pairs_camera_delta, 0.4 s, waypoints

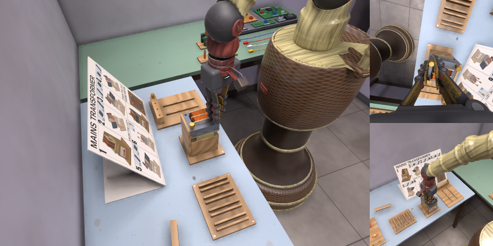R 97 -28 698, 5 67 74, -83 44 -34, 12. Base. Camera 680, -6 -68 -73

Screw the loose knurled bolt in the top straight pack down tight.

position x=+0 y=+0 z=-2 rotation rx=+3.0 ry=+37.5 rz=+41.1 grip=-5 | base forward=+0 left=+0 turn_left=+0.0
